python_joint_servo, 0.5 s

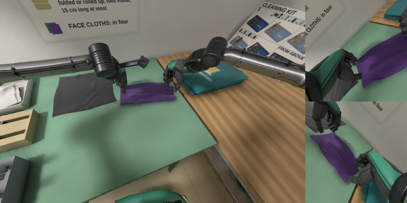R joints 87 64 -79 115 66 -56 34, 544 -173 863, -1 6 -100, 92 38 1, 41, tips 15 19 124, 21 75 125, 4 75 125, -13 76 122, -28 77 109. L joints 101 33 -96 105 51 -72 80, 566 28 856, 2 -5 -100, -100 2 -2, 33, tips 15 -23 125, 21 -71 126, 4 -71 126, -13 -71 122, -27 -73 109. Torso joints 178. Base. Head -10 38. Camera 175 -15 1216, 63 -14 -77, -17 -98 4
right.servo_j([1.527, 1.114, -1.378, 1.999, 1.156, -0.984, 0.586])
right.gripper.move(0.041)
right.move_thumb(0.015, 0.019, 0.124)
right.move_index(0.021, 0.075, 0.125)
right.move_middle(0.004, 0.075, 0.125)
right.move_ring(-0.013, 0.076, 0.122)
right.move_little(-0.028, 0.077, 0.109)
left.servo_j([1.765, 0.580, -1.668, 1.839, 0.883, -1.252, 1.393])
left.gripper.move(0.033)
left.move_thumb(0.015, -0.023, 0.125)
left.move_index(0.021, -0.071, 0.126)
left.move_middle(0.004, -0.071, 0.126)
left.move_ring(-0.013, -0.071, 0.122)
left.move_little(-0.027, -0.073, 0.109)
torso.move(0.178)
base.move(0.000, 0.000, 0.000)
head.move(-0.174, 0.665)

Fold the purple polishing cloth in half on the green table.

right.servo_j([1.521, 1.110, -1.376, 1.986, 1.149, -0.966, 0.582])
right.gripper.move(0.042)
right.move_thumb(0.015, 0.018, 0.124)
left.servo_j([1.760, 0.575, -1.671, 1.829, 0.859, -1.240, 1.400])
left.gripper.move(0.041)
left.move_thumb(0.015, -0.019, 0.124)
left.move_index(0.021, -0.075, 0.125)
left.move_middle(0.004, -0.075, 0.126)
left.move_ring(-0.013, -0.075, 0.122)
left.move_little(-0.027, -0.077, 0.109)
head.move(-0.176, 0.665)
